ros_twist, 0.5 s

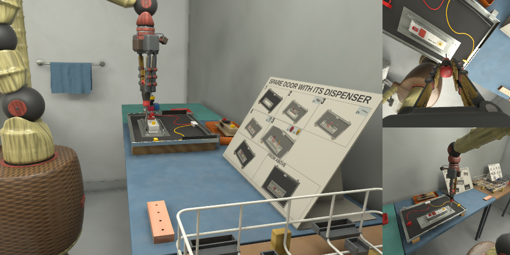R 446 18 183, 0 0 -100, 60 -80 0, 30. Camera 431 -1037 301, 17 95 -25, 99 -17 2

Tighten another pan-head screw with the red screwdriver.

twist: {linear: {x: 0.000, y: 0.002, z: 0.007}, angular: {x: 0.00, y: 0.00, z: 1.67}}
gripper: {position: 0.000}
